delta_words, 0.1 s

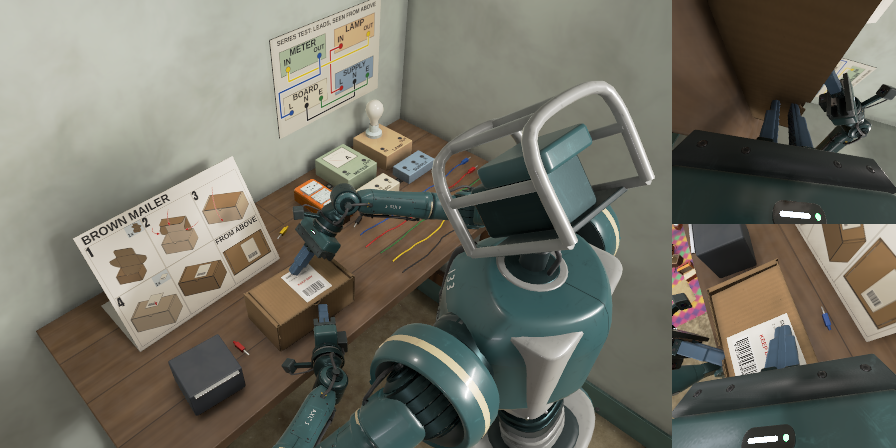R -113 963 892, -58 74 -34, -52 0 86, 0. L -47 1007 795, -9 14 99, -2 -99 14, 13. Base. Camera 1072, -1 68 74, 100 2 0

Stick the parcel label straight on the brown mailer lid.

R right 2 down 4 near 2 tipaway 0 open 1 L left 1 down 1 tipaway 0 close 1 B500500500
